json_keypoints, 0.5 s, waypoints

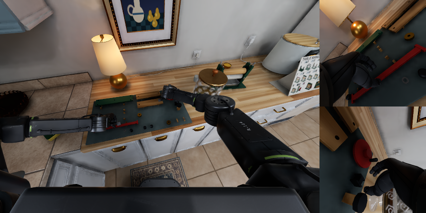R 662 -126 72, -3 -50 -87, 100 -5 0, 38, tips 13 14 105, 20 65 106, 5 65 105, -8 34 56, -18 33 50. L 460 287 64, 0 0 -100, -97 -24 0, 30, tips 13 -18 105, 20 -61 106, 5 -60 105, -8 -34 56, -18 -33 50. Base. Head 0 52. Camera 130 2 663, 61 0 -79, 0 -100 0
{"right": {"points": [665.4, -66.8, 176.0, 633.3, -124.9, 71.9, 691.0, -128.0, 71.9], "thumb": [12.7, 14.3, 104.6], "index": [19.6, 64.6, 105.6], "middle": [5.3, 64.9, 105.4], "ring": [-8.0, 33.6, 55.5], "little": [-18.1, 32.5, 50.3]}, "left": {"points": [459.8, 288.0, 184.4, 436.0, 281.6, 64.4, 484.4, 293.4, 64.5], "thumb": [12.6, -18.2, 104.8], "index": [19.6, -60.9, 105.7], "middle": [5.1, -60.3, 105.5], "ring": [-8.1, -33.8, 55.6], "little": [-17.8, -32.9, 50.3]}, "base": [0.0, 0.0, 0.000], "head": [0.001, 0.907]}

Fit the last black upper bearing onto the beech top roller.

{"right": {"points": [668.0, -69.6, 139.2, 635.1, -128.3, 35.7, 692.9, -132.0, 35.6], "thumb": [12.8, 14.1, 104.6], "index": [19.7, 64.8, 105.6], "middle": [5.3, 64.6, 105.7], "ring": [-8.1, 33.6, 55.6], "little": [-18.0, 32.5, 50.3]}, "left": {"points": [459.8, 291.3, 149.4, 435.1, 285.1, 29.5, 484.3, 296.2, 29.4], "thumb": [12.1, -17.6, 104.7], "index": [19.6, -61.1, 105.7], "middle": [5.0, -60.4, 105.5], "ring": [-8.1, -33.8, 55.7], "little": [-18.0, -32.9, 49.5]}, "base": [0.0, 0.1, 0.000]}
